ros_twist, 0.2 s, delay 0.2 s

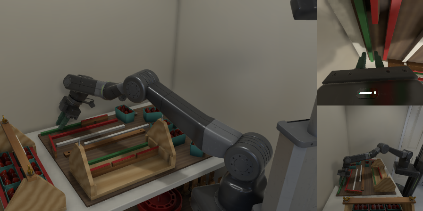R 711 544 44, 4 51 -86, -95 -25 -19, 24. Base. Camera -676 552 834, 85 -29 -45, -29 -95 5

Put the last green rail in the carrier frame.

twist: {linear: {x: 0.000, y: 0.001, z: -0.006}, angular: {x: 0.00, y: 0.00, z: 0.00}}
gripper: {position: 0.024}
cmd_vel: {linear: {x: 0.000, y: 0.000}, angular: {z: 0.00}}
